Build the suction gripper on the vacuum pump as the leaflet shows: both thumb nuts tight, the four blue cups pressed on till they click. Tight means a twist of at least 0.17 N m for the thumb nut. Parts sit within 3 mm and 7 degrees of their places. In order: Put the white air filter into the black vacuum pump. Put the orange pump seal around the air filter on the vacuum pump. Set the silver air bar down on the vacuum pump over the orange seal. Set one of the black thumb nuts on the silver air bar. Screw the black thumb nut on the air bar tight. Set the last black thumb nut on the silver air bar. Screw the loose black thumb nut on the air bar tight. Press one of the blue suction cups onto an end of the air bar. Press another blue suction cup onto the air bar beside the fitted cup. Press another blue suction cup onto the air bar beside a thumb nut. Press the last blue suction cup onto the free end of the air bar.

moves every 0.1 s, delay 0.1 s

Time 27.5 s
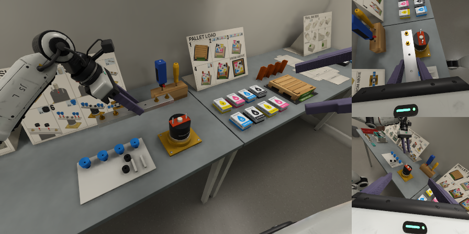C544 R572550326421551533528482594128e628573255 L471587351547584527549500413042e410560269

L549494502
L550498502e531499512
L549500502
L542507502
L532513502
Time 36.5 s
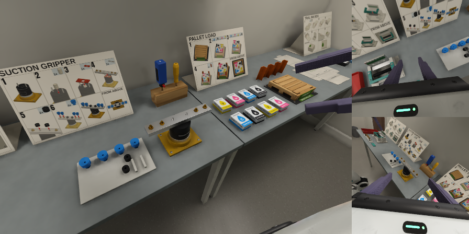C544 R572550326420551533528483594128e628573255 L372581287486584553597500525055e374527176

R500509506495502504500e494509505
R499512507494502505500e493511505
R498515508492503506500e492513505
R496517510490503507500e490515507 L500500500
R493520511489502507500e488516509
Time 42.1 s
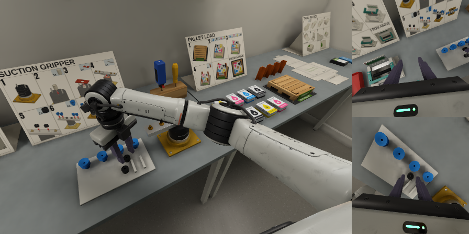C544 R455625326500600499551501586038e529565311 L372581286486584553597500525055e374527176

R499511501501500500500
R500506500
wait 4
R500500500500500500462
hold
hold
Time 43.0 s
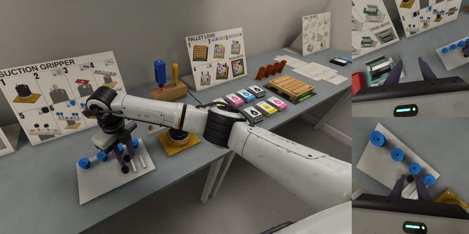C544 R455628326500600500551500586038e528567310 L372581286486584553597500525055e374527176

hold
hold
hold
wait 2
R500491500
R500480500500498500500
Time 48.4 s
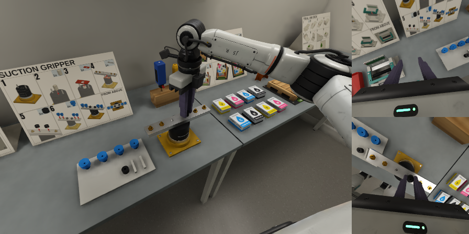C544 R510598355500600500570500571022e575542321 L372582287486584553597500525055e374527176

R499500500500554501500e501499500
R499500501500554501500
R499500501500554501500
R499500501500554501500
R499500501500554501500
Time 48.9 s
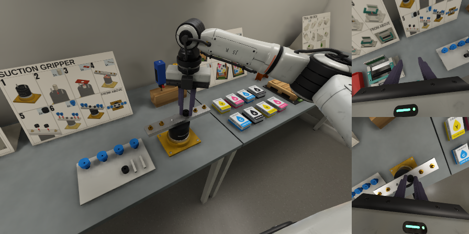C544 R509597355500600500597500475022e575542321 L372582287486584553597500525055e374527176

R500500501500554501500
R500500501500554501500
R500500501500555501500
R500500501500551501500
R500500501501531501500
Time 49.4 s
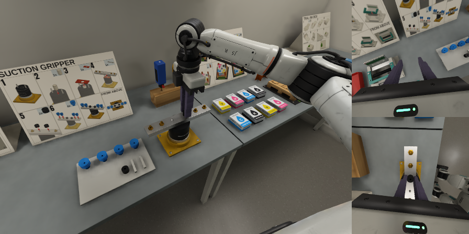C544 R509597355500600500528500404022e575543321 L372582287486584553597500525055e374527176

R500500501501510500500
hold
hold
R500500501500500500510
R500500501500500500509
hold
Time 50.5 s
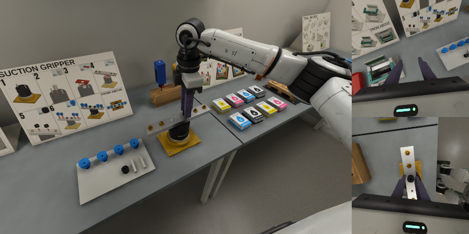C544 R509597355500600500535500406031e575543321 L372582287486584553597500525055e374527176

R500500500500445499500
R500500500500446499500
R499500500500446500500
R500500500500445500500
R501500501500445500500
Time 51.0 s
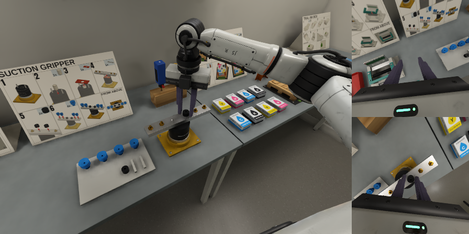C544 R509597355500600500599500483031e575542321 L372582287486584553597500525055e374527176

R500500501500446500500
R500500500500446500500
R500500499500446500500
R500500500501446500500
R500500500501445500500
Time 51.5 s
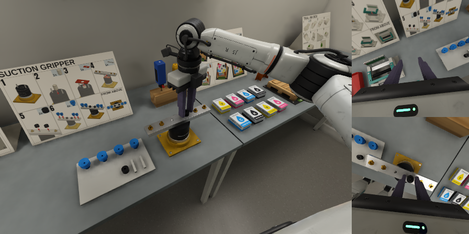C544 R509597355500600500564500577031e575542321 L372582287486584553597500525055e374527176

R500500500500445499500
R500500500500446499500
R500500500500446500500
R500500500500445500500
R500500500500445500500
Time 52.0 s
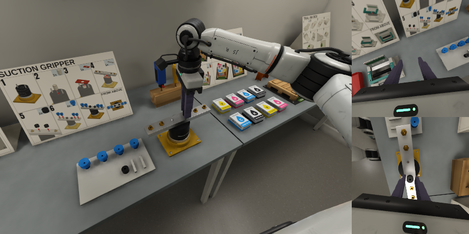C544 R509597355500600500466499594031e576541321 L372582287486584553597500525055e374527176

R500500500500446499500
R500500500500446499500
R499500500500446500500
R500500500500446500500
R501500500500445499500
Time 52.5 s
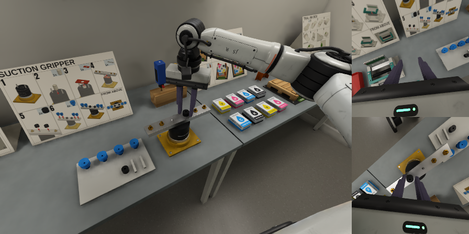C544 R509597355500600500402500518031e575541321 L372582287486584553597500525055e374527176

R500500500500445499500
R500500500500446500500
R499499500500458500500
R500499500501480500500
R500500500
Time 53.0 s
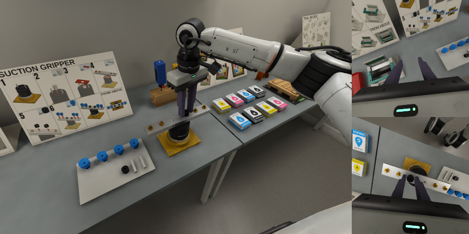C544 R509597355500600500425500434031e575540321 L372582287486584553597500525055e374527176

R501501500500500500500
R500500500
hold
R499500500500500500485
hold
hold
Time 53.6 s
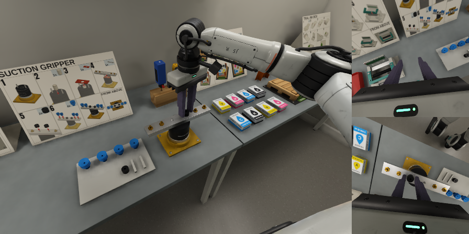C544 R509597355500600500426500433031e576540321 L372582287486584553597500525055e374527176

hold
hold
hold
R500500500500513500492
R500500500500535500500e501497500
R500500500500549500500
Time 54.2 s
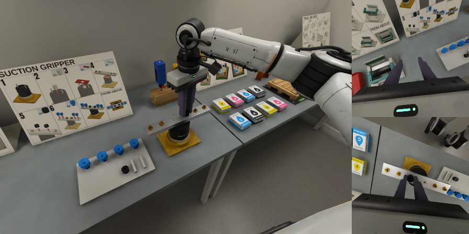C544 R509597355500600500421500439022e575540321 L372582287486584553597500525055e374527176

R500500500500554501500
R499500500500555501500
R499500499500554501500
R499500499500554501500
R499500500500555501500
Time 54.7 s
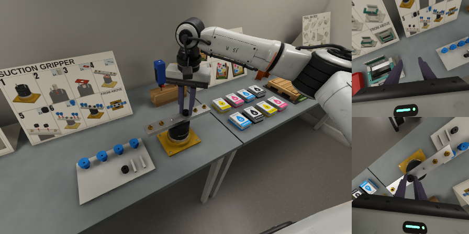C544 R510597355500600501406500534022e575540321 L372581287486584553597500525055e374527176

R498500500500555501500
R498500500500554501500
R498500500500554502500
R498500500501554502500
R498500501501555501500
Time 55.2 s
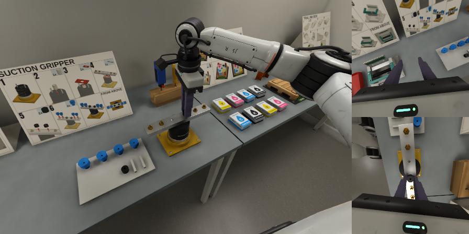C544 R510597355501600500482500598022e575541321 L372581287486584553597500525055e374527176

R497500501500555501500e500498500
R498500501501554501500
R498500502501554501500
R498500502501555501500
R498500502501555501500
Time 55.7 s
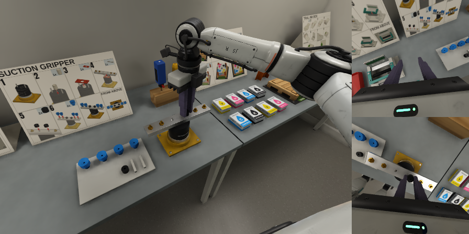C544 R510597355501600499576500565022e575541321 L372581287486584553597500525055e374527176

R499500502501554501500
R499500502501554501500
R499500503501555501500
R499500503501555501500
R500500502501555501500
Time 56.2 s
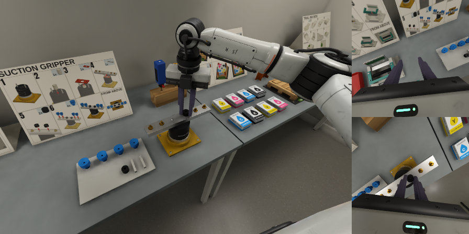C544 R509597355500600499594500467022e575542321 L372581287486584553597500525055e374527176

R500500502501555500500
R500500502501555500500
R500500502501555500500
R501500502501542500500
R501500501501520500500
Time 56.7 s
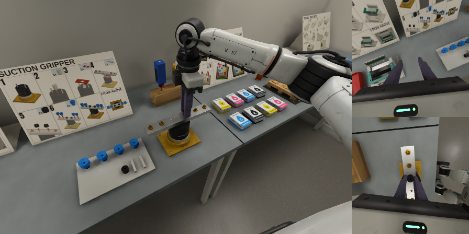C544 R509597355500600500518500402022e575543321 L372581287486584553597500525055e374527176

hold
hold
R501500501501500500510
R501500501501500500509
hold
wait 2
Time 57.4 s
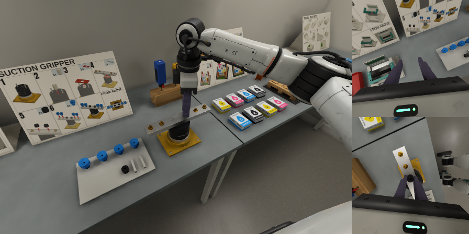C544 R509597355500600500500500400028e575543321 L372581287486584553597500525055e374527176

hold
R499500500500496500500
R499500500500476500500
R499500500500456500500
R500500500500447500500
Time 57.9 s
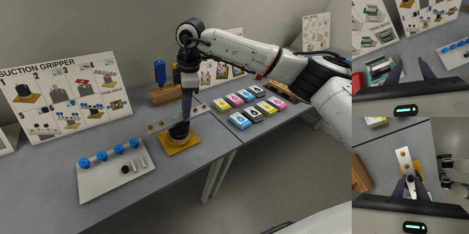C544 R509597355500600500516500401031e575543321 L372581287486584553597500525055e374527176

R500500500500446500500
R500500500501446500500
R500500500501445500500
R500500500500445499500e500496500
R500500500500446499500
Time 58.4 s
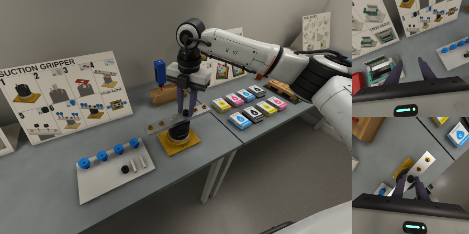C544 R509597355500600500593501463031e575542321 L372581287486584553597500525055e374527176

R500500500500446500500
R500500500500445500500
R501500500500445500500
R500500500500446500500
R500500500500446500500
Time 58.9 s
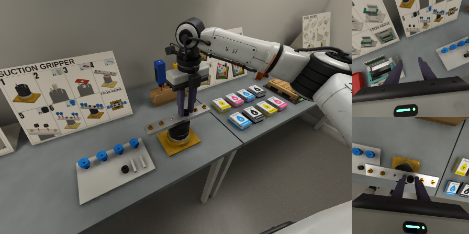C544 R509597355500600500578500562031e575541321 L372581287486584553597500525055e374527176

R499500500500446500500
R500500500500446500500
R500500500501445500500
R501500500501445500500
R500500500500446499500
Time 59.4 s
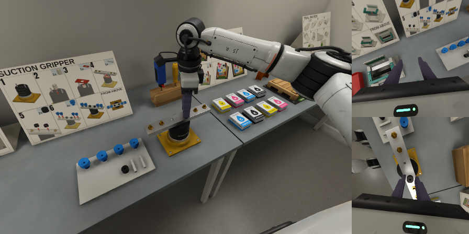C544 R509597355500600500486500599031e576541321 L372581287486584553597500525055e374527176

R500500500500446499500
R500500500500445500500
R500500500500445500500
R500500500500446499500
R499500500500446499500
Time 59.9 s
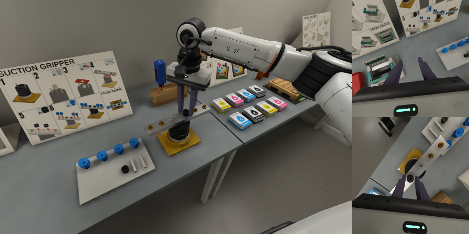C544 R509597355500600500407499537031e576540321 L372581287486584553597500525055e374527176

R500500500500446500500
R500500500500446500500
R500500500500449500500
R500500500500468500500
hold
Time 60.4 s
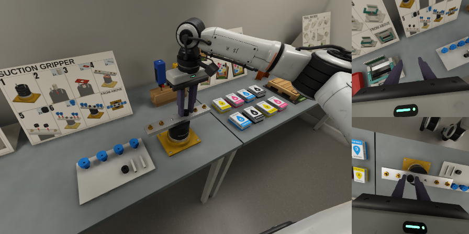C544 R509597355500600500420500440031e575540321 L372581287486584553597500525055e374527176

R500500500501499500500
hold
hold
R500500500500500500485
hold
hold
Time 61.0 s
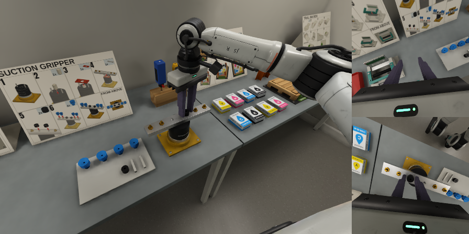C544 R509597355500600501426500433031e576540321 L372581287486584553597500525055e374527176

hold
hold
hold
R500500500500504500492
R500500500500523500500e499495501
R500500500499544500500
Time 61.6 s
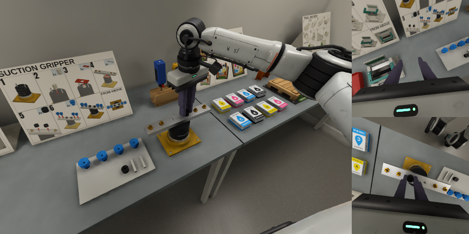C544 R509597355500600501421500439022e576540321 L372581287486584553597500525055e374527176

R500500500499553500500
R499500500500554500500
R499500500500554500500
R499500500500554501500
R499500500500555501500
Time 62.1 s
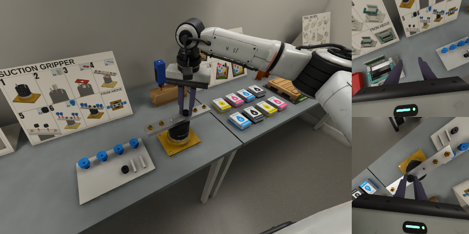C544 R509597355500600500406500534022e575539321 L372581287486584553597500525055e374527176

R499500500500555501500
R498500500500554501500
R498500500500554501500
R498500500500555501500
R498500501500555501500
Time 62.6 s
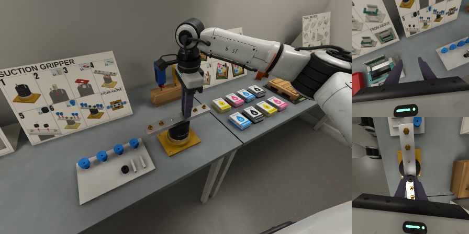C544 R510597355501600500482500598022e575540321 L372581287486584553597500525055e374527176

R498500501501554501500
R498500501501554501500
R498500501501555501500
R498500501501555501500
R498500502501554501500
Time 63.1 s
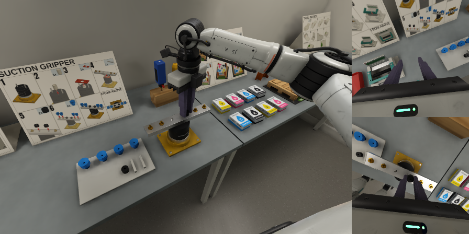C544 R510597355501600499576500564022e575541321 L372581287486584553597500525055e374527176

R499500502501554501500
R499500502501555501500e501499500
R499500502501555501500
R499500502501554501500
R500500502501554501500
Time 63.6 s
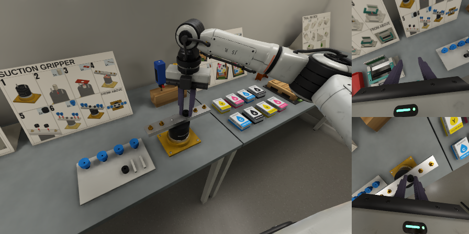C544 R509598355500600499594499467022e575542321 L372581287486584553597500525055e374527176

R500500502501555501500
R500500502501555500500
R500500502501555500500
R500500502501551500500
R500500501501531500500
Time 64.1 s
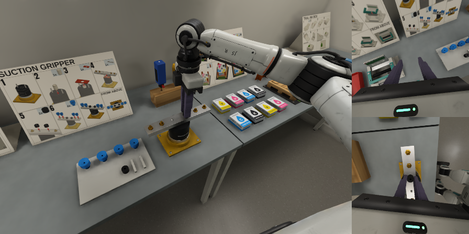C544 R509598355500600499519499402022e575543321 L372581287486584553597500525055e374527176

R500500501501511500500
hold
hold
R500500501501500500510
R500500501501500500508
hold
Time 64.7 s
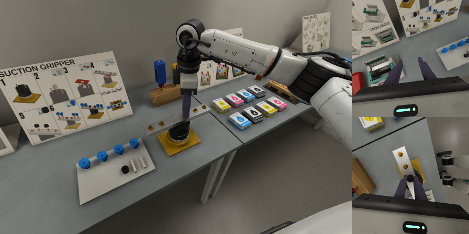C544 R509598355500600500500500400022e575543321 L372581287486584553597500525055e374527176

hold
R501501500500496500500
R501501500500476500500
R500500500500456500500
R499499500501447499500
